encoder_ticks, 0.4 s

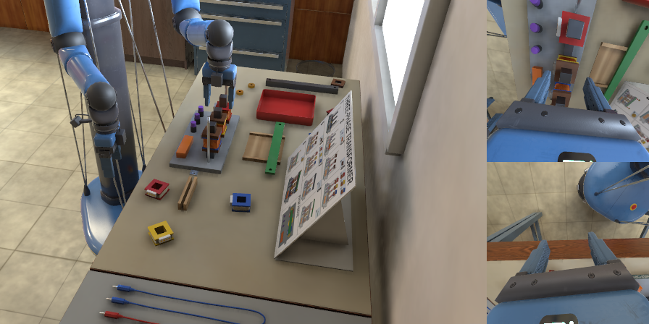R joints 20 -17 110 0 -92 -59, 316 -301 828, 0 0 -100, -63 78 0, 75. L joints -28 6 105 0 -111 -33, 422 38 933, 0 1 -100, 87 50 0, 64. Torso joints 768. Base. Camera 1268 -906 1672, -49 63 -61, 77 64 4
2275,1857,3294,2050,996,1381,75,1735,2120,3244,2044,780,1675,64,768,0,0,2048

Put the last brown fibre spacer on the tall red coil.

2275,1857,3294,2050,996,1381,75,1852,2126,3277,2045,757,1552,64,768,0,0,2048
